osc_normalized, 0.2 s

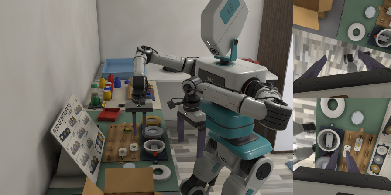R 466 -112 102, 0 0 -100, 92 -39 0, 31. L 388 209 169, 0 0 -100, 0 -100 0, 128. Base. Camera 980 1077 778, -39 -85 -36, -90 43 -1

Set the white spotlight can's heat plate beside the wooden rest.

[-0.169, 0.200, -0.002, 0.000, 0.000, 0.000, 0.51, 0.000, 0.000, 0.000, 0.000, 0.000, 0.000, -1.00, 0.000, 0.000, 0.000]
